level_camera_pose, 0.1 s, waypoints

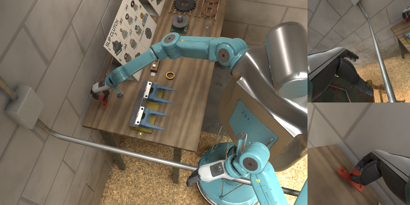R -339 1345 775, -13 99 0, -99 -13 0, 21, tips 16 28 124, 20 64 125, 4 64 125. L 129 993 256, 0 100 0, 98 0 18, 96, tips 15 12 123, 21 -106 124, 4 -107 125. Base. Camera 2256, -4 88 48, 100 5 0
R415836444487599500401487500021t500500500i500500500m500500500 L532748314500600500598500518096t500500500i500500500m500500500 B500500500

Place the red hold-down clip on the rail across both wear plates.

R418824443488599499402488488006t500513496i500493498m501496499 Li500499500
